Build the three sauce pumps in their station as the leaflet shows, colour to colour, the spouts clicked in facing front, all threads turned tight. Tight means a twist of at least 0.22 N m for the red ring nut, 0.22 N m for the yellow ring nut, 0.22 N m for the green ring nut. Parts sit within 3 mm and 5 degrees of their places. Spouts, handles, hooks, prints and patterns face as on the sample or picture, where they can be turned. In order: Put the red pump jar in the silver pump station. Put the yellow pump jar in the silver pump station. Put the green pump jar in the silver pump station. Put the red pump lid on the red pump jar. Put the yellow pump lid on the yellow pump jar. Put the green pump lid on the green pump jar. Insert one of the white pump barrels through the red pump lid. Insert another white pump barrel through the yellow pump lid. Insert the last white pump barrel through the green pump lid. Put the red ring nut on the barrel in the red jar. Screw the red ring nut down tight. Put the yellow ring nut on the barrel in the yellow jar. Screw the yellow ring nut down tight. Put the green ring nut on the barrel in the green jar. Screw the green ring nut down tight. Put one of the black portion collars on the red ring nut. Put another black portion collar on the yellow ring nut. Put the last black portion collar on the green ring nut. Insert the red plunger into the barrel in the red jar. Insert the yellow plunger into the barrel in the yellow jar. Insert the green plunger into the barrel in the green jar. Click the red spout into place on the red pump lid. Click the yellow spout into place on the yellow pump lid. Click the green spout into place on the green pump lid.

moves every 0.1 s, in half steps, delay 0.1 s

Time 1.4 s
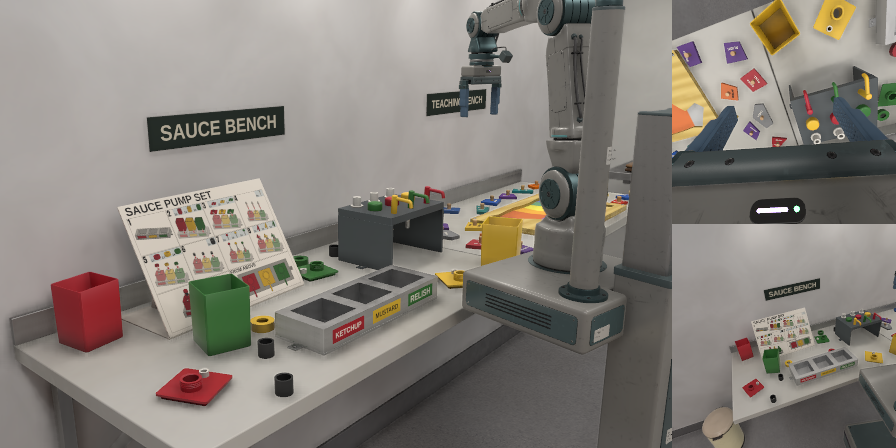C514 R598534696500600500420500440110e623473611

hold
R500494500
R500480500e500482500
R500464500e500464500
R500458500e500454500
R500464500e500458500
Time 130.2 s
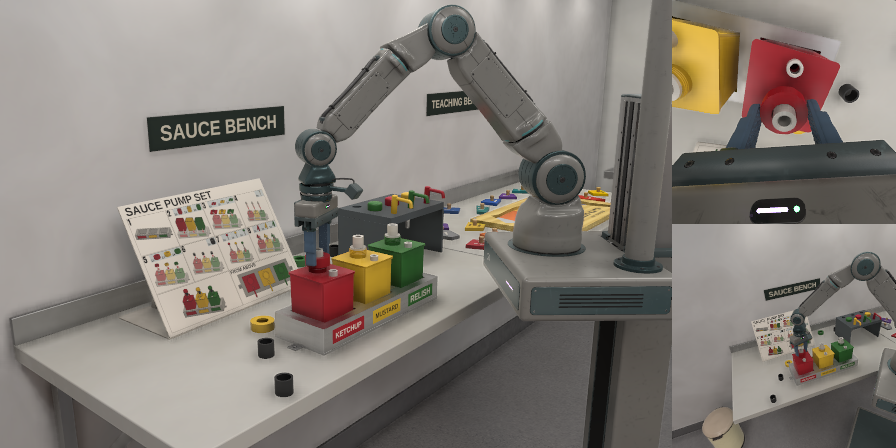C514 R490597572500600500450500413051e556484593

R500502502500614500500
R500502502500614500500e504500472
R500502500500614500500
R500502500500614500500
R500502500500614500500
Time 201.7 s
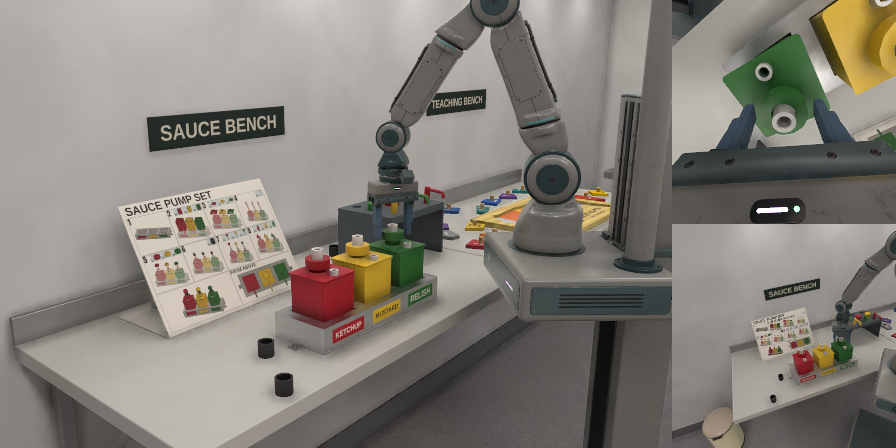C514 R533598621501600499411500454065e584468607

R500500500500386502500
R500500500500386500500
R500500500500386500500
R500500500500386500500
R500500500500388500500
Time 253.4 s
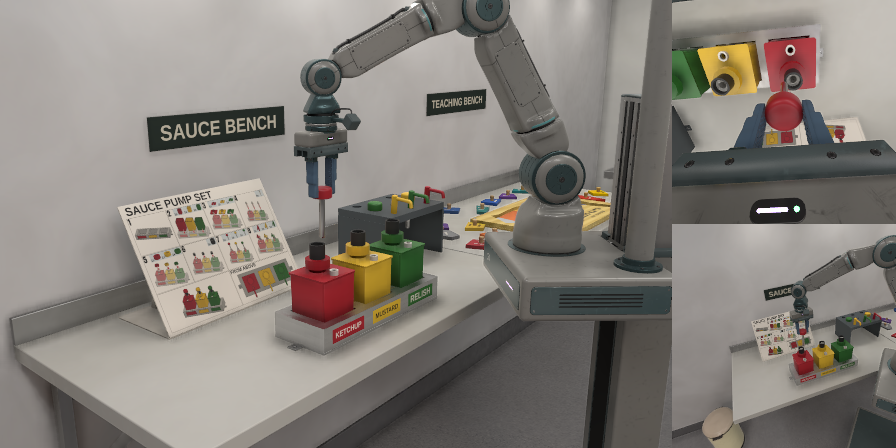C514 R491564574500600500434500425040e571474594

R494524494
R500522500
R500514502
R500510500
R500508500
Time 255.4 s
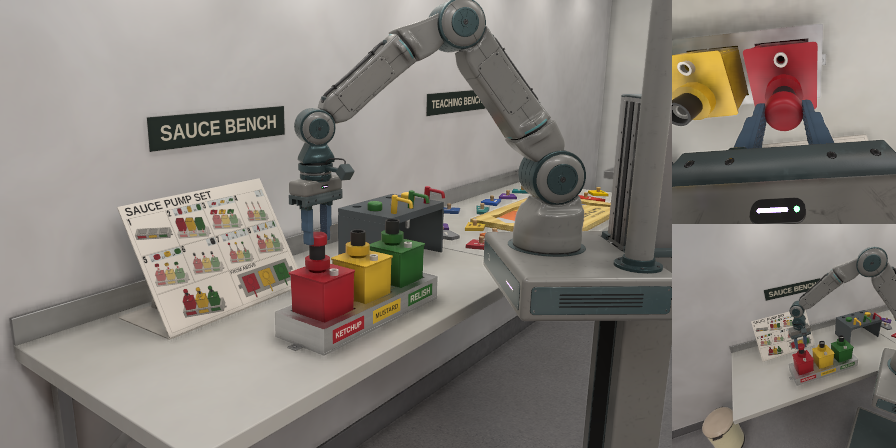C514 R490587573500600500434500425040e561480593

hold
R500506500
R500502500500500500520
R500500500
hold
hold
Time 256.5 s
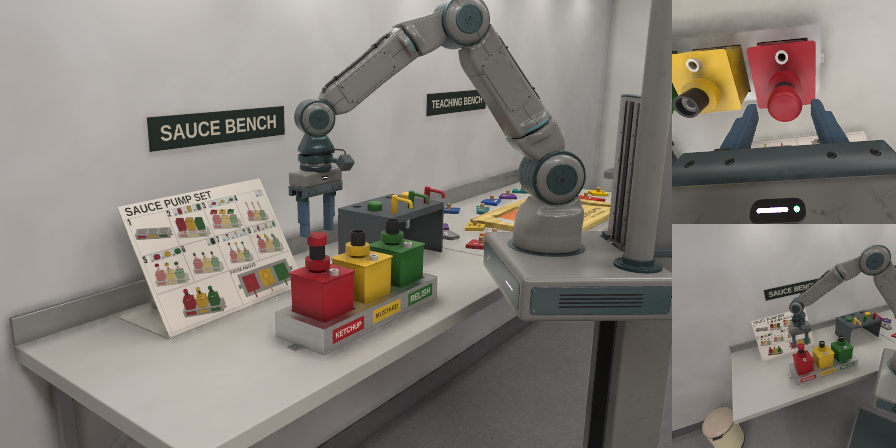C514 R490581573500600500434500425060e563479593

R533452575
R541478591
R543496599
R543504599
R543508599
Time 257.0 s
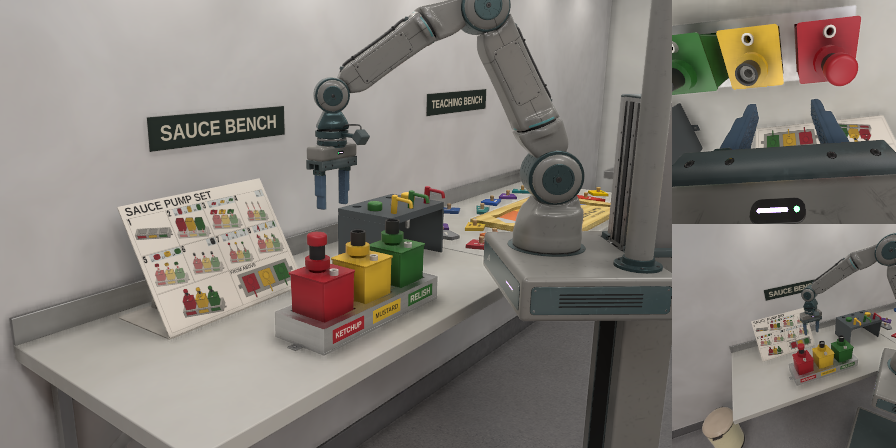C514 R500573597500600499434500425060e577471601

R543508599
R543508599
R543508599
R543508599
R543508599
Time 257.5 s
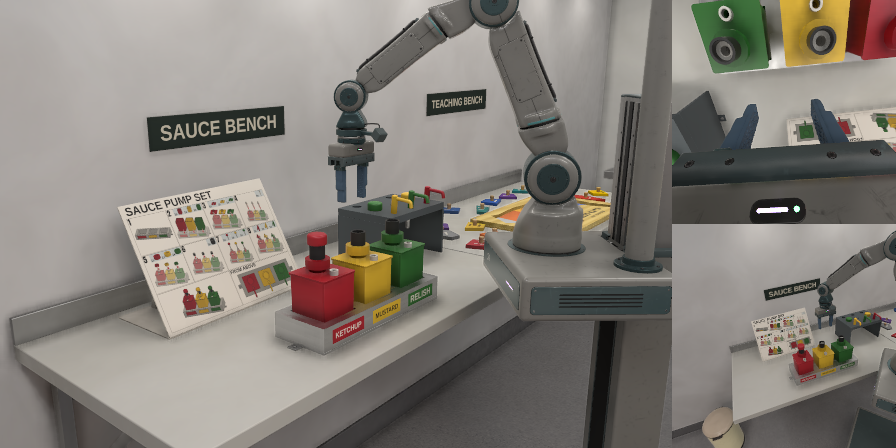C514 R510575620500600499434500425060e583469606

R543508599
R541508599
R541508599
R543508599e509502535
R543508599
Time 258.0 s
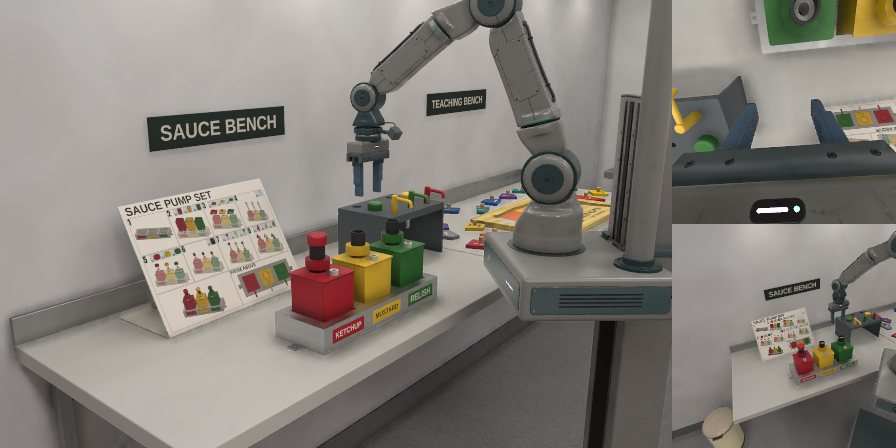C514 R522577649500600499434500425060e586469615

R543508599
R541508597
R543508597
R543508599502500500500
R543508599
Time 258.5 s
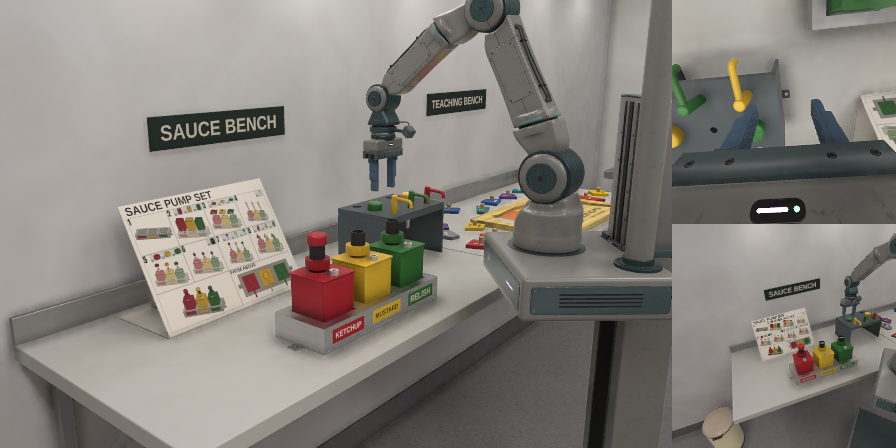C514 R532579672500600499434500425060e586470622

R543508599
R543508599
R543508599
R543508599
R543508599
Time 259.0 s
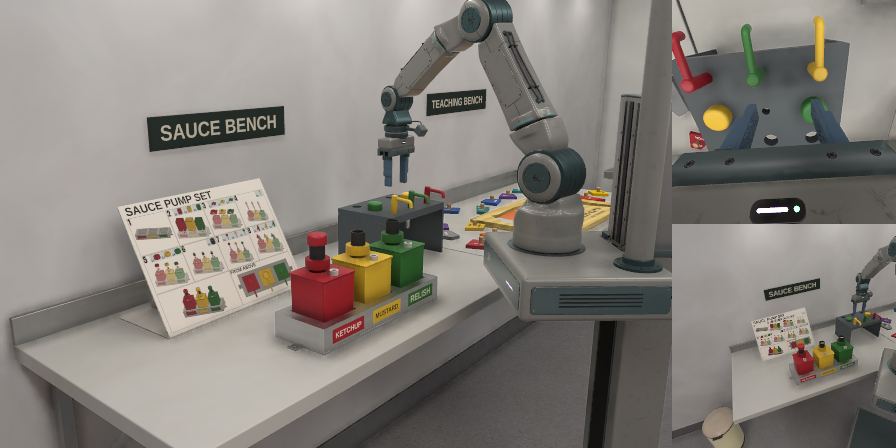C514 R544581701500600500434500425060e586477638

R541510597
R536514587
R531516572
R522518552
R516520533
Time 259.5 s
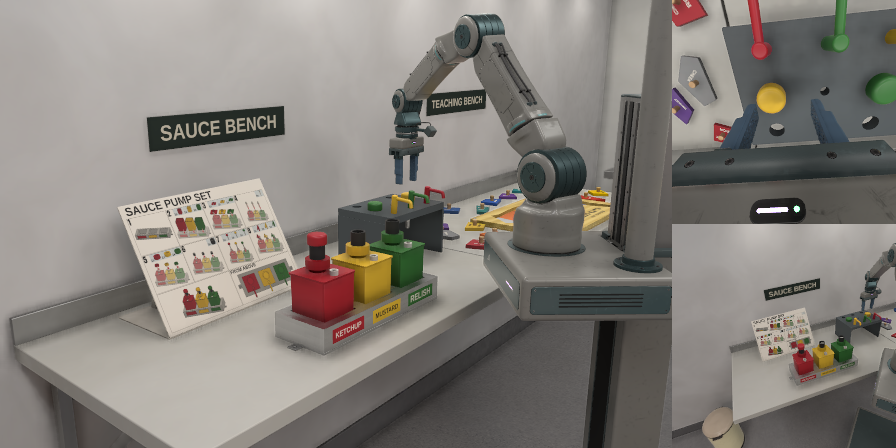C514 R553585721500600500434500425060e586484651

R507514515
R502506504
hold
hold
R500512500
R500526500
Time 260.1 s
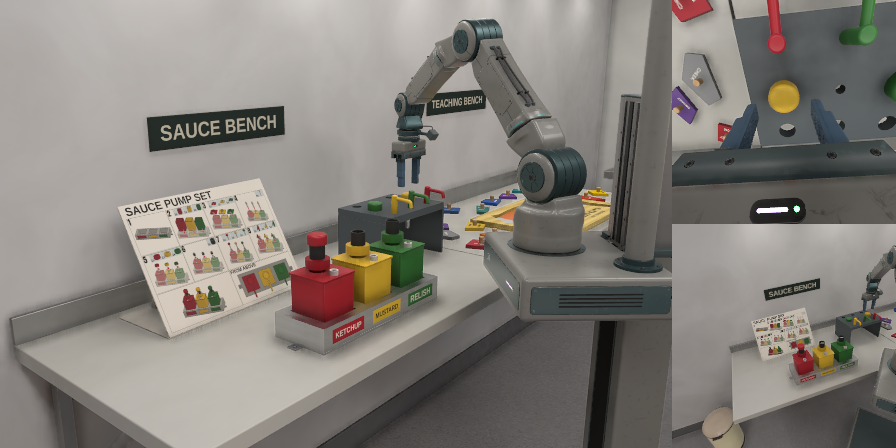C514 R554587723500600500434500425060e585486652

R500538500
R500540500
R500538500
R500528500
R500514500
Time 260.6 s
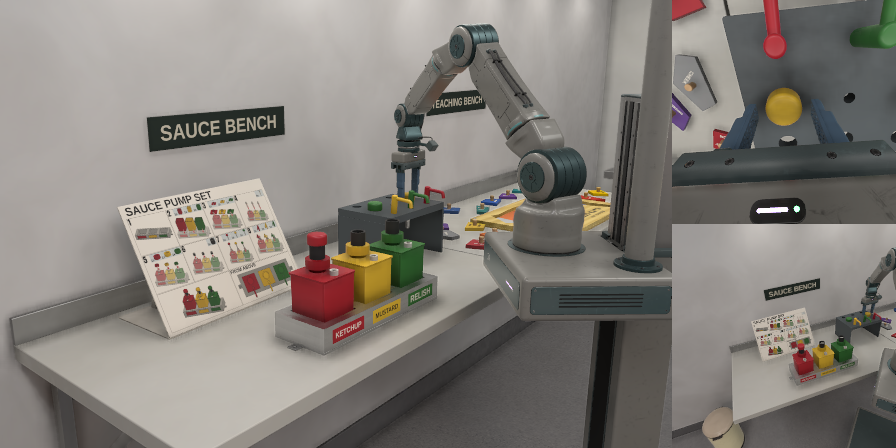C514 R554597723500600500434500425060e584489656

hold
R500500500
R500500500500500500460
R500500500500500500460
R500500500500500500460
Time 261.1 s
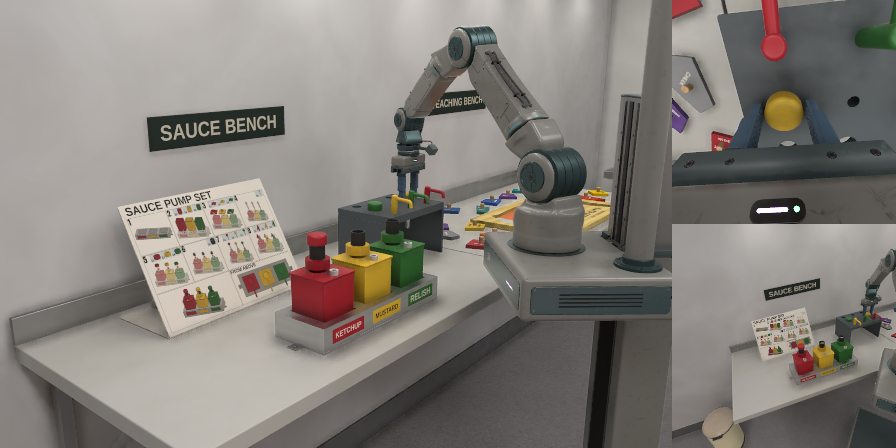C514 R554598723500600500434500425040e583490656

R500500500500500500490
R500490500500500500490
R500474500500500500490
R500450500
R500428500
R500412498
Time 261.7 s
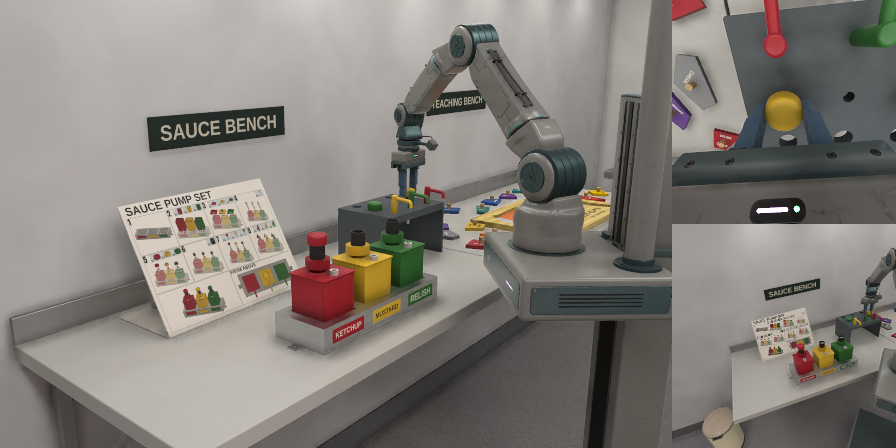C514 R554591723500600500434500425040e585486653

R500406498
R493408485
R479416462
R465432437
R456446420
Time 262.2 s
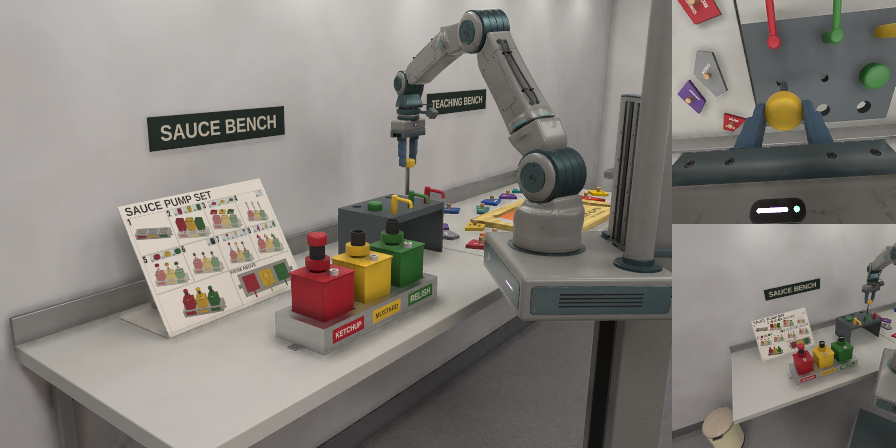C514 R552570720500600500434500425040e588480645

R454458414500500502500
R455466410
R457474407
R457478405
R459484403
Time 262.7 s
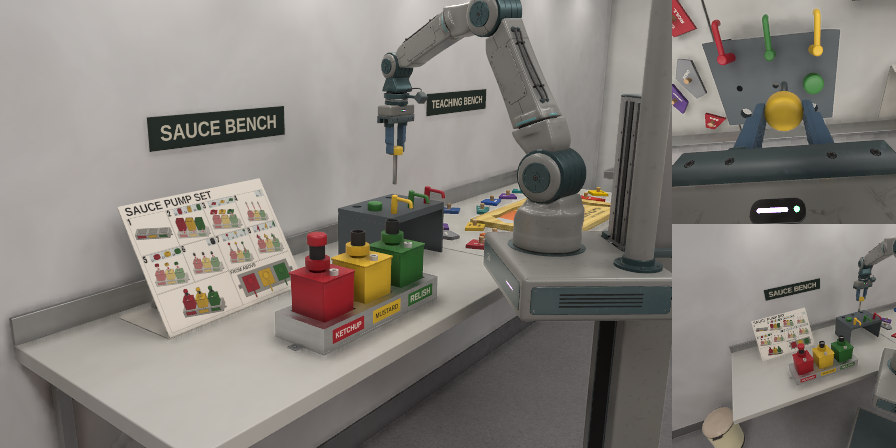C514 R539559695499600501434500425040e590470627

R461488401
R463490401
R465490401
R467492399
R470494397
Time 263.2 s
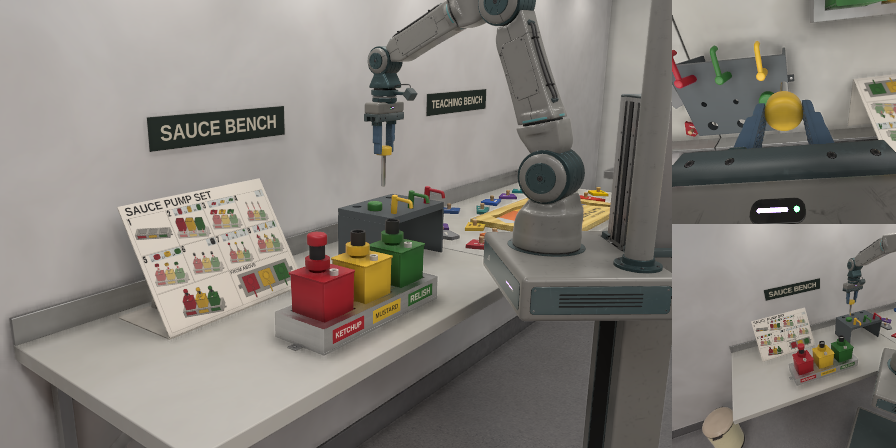C514 R531556672499600501434500425040e593467617

R474494398
R474492396
R476496396
R478500396
R480502396
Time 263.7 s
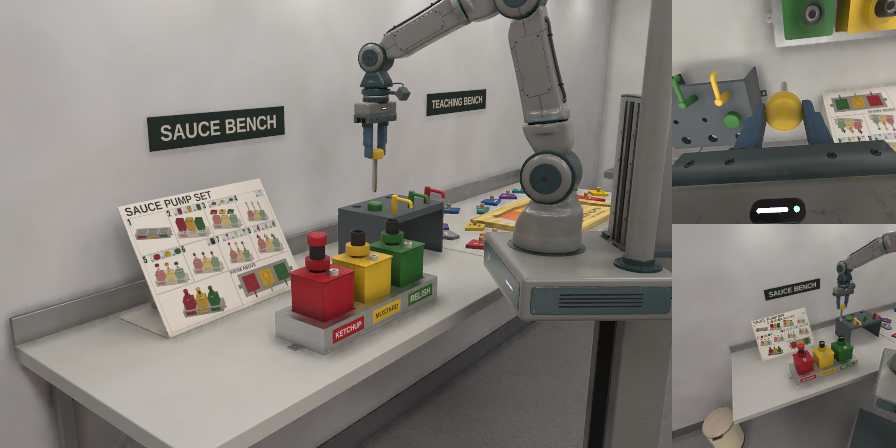C514 R523554645499600501434500425040e598465608

R482506396
R484510396
R486516397
R487518405
R488522417
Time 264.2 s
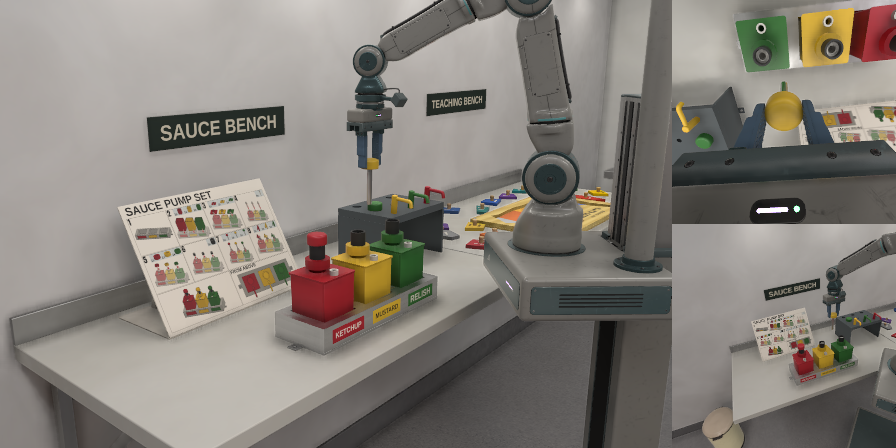C514 R519556618499600501434500425040e600464602

R491526437
R495528458
R498522478
hold
hold
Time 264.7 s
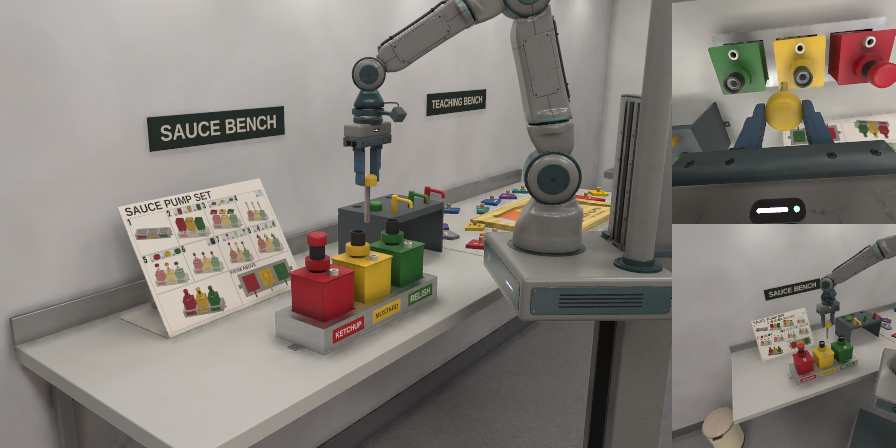C514 R517563603499600500434500425040e596464601

hold
hold
R491500489500500498500
R480502476
R472506470
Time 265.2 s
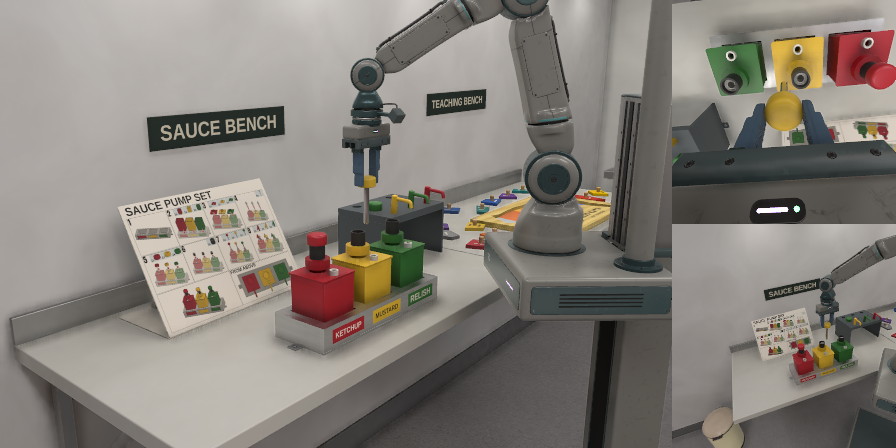C514 R515563601500600500434500425040e594465601

R474510472e471508508
R485516483498500500500
R494524494
R498522498
R500516500
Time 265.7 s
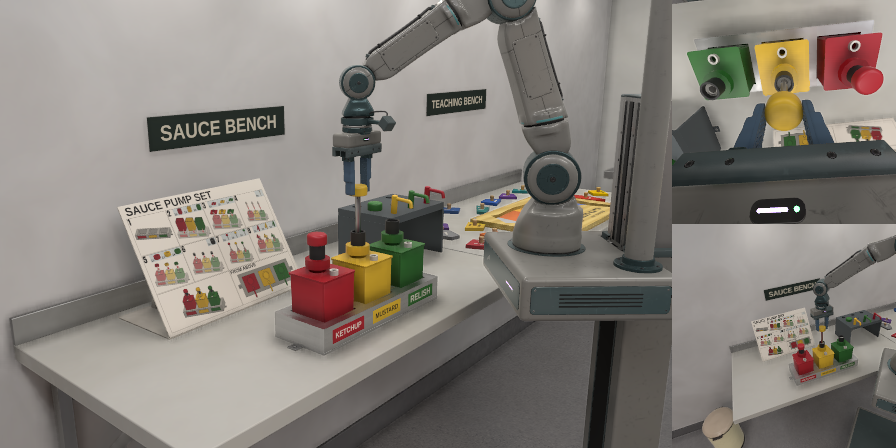C514 R511567597500600499434500425040e589466602

R502510502
R500508502
R500506500
hold
hold
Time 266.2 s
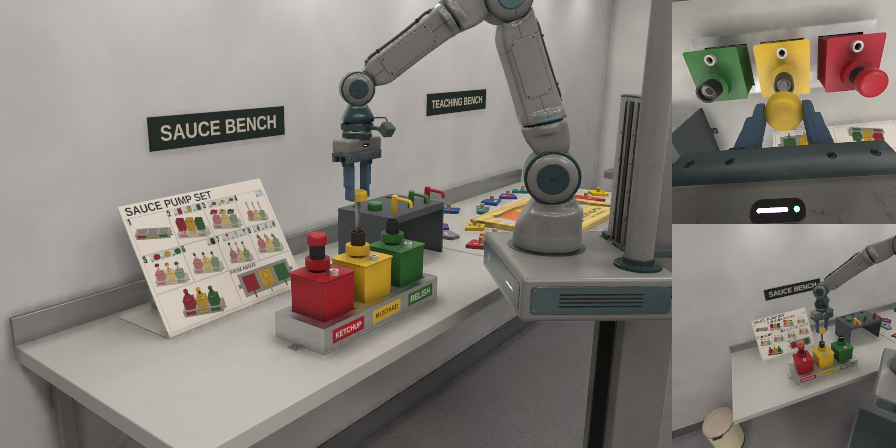C514 R511570597500600500434500425040e588467603

R500516500
R500532500
R500544500
R500548500
R500550500
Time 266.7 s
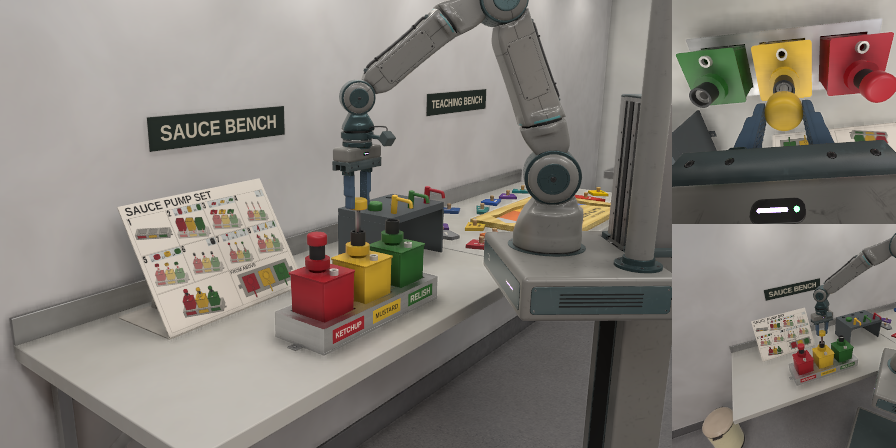C514 R511577597500600500434500425040e584468603

R500548500
R500544500
R500540500
R500534500
R500528500
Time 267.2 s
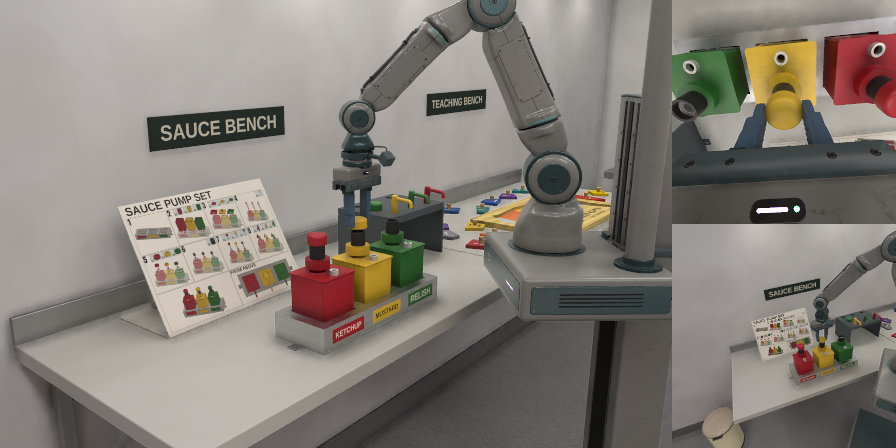C514 R511586597500600500434500425039e578470604

R500518500
R500514500
hold
hold
R500516500
R500520500
hold
hold
R500522500
R500526500
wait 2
R500528500
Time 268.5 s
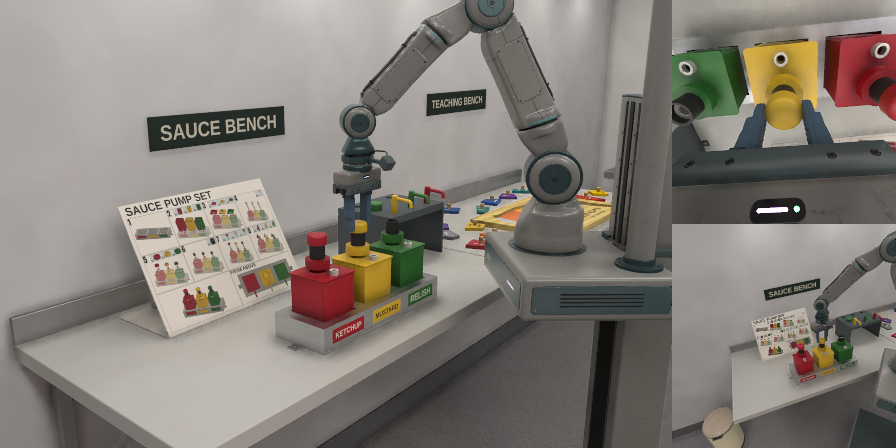C514 R511587597500600500434500425039e578471604

R500532500
hold
hold
R500518500
R500506500500500498521
R502504500
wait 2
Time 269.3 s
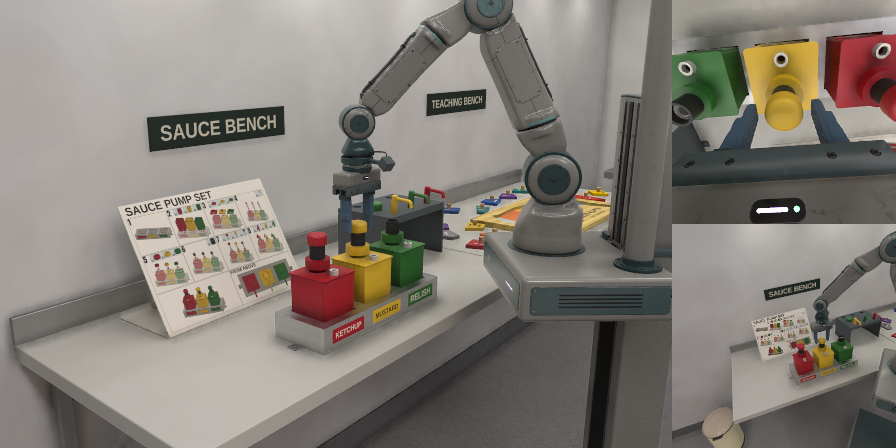C514 R511587597501600500434500425060e578471604

R500494500
R500476500
R502454504
R510432523
R521422548
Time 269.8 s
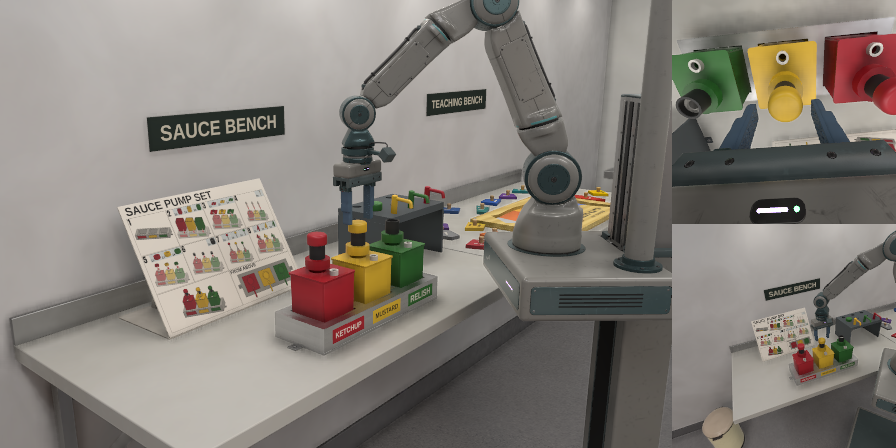C514 R512579599500600500434500425060e584468603

R533434573
R541458591
R545478602
R542486607
R538494609
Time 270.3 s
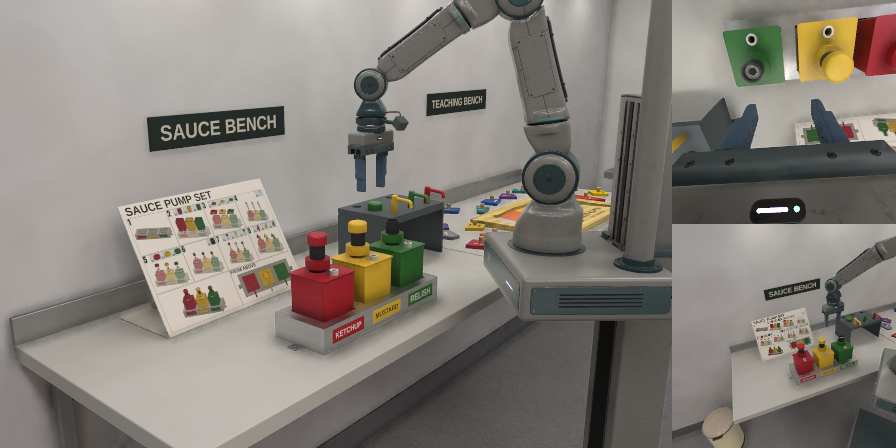C514 R521568619500600500434500425060e595465604

R534500611
R526506610
R522512612
R514520613
R508526613
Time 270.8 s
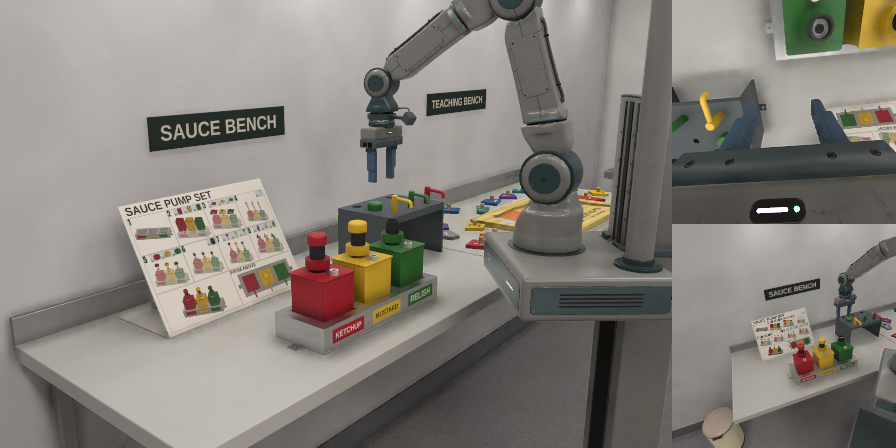C514 R528569648500600499434500425060e596465610

R502530612
R496534610e463526565
R494536610502500502500
R494538608
R495540596
